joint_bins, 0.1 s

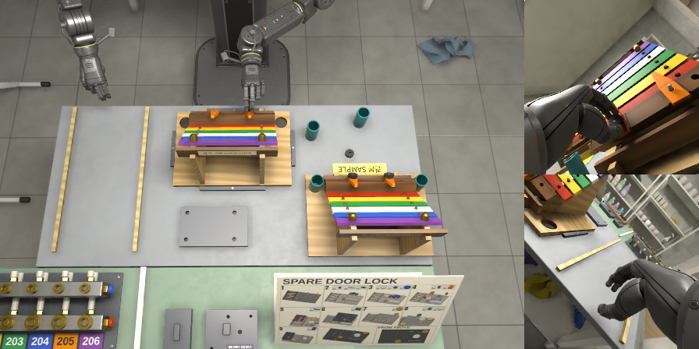R joints -17 72 -2 115 49 -39 22, 449 -374 91, 10 0 -100, 98 20 10, 30, tips 13 18 104, 20 61 105, 5 61 106, -8 34 56, -18 33 50. L joints 4 15 -47 106 -67 -53 82, 507 47 96, 77 0 -64, -64 -10 -76, 17, tips 13 -25 104, 19 -54 105, 5 -55 104, -8 -34 52, -17 -33 47. Torso joints 761. Base. Camera 1126 77 1246, -34 1 -94, 1 100 0

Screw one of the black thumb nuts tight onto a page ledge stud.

128 128 128 128 128 128 128 96 128 128 128 128 128 128 128 128 128 128 128 128 128 128 128 145 146 114 132 154 140 97 8 128 128 128 128 128 128 128 128 128 128 128 128 128 128 128 128 128 128 128
